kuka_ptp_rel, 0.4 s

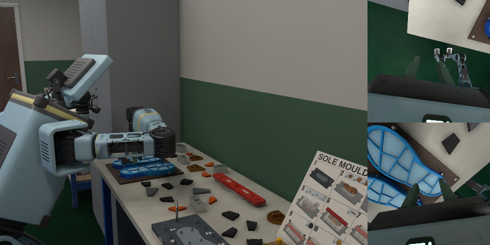R joints 121 42 -78 122 96 -99 -43, 420 -156 81, 0 1 -100, -83 -55 0, 50. L joints 136 62 -85 134 108 -98 -123, 362 250 124, 0 -1 -100, -28 -96 0, 44. Torso joints 355. Base. Camera -440 -1463 584, 64 74 -21, 75 -66 -1

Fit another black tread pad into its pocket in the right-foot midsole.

R: PTP_REL {A1 -4.60, A2 17.17, A3 1.96, A4 6.78, A5 -2.38, A6 0.52, A7 -38.70}
L: PTP_REL {A1 -0.26, A2 0.09, A3 -0.17, A4 0.02, A5 -0.27, A6 0.17, A7 -0.12}
SET_torso({t1 1.5})
